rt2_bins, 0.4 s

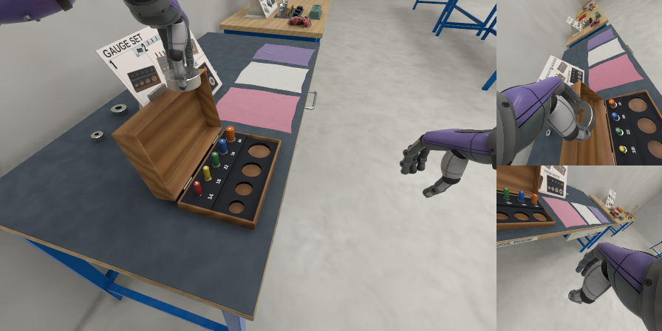R 456 -324 963, 0 0 -100, 99 17 0, 41, tips 15 19 125, 21 75 125, 4 74 126, -12 75 122. L 603 123 1102, 0 0 -100, -100 -9 0, 56, tips 15 -13 124, 22 -83 125, 3 -85 125, -13 -78 122. Base. Head 0 46. Camera 176 0 1288, 70 0 -72, 0 -100 0

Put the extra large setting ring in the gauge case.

0 128 128 128 128 128 128 147 128 128 128 128 128 128 128 128 128 128 128 128 130 90 112 128 128 156 145 128 128 128 128 128 128 128 128 128 128 128 128 128 128 128 128 128
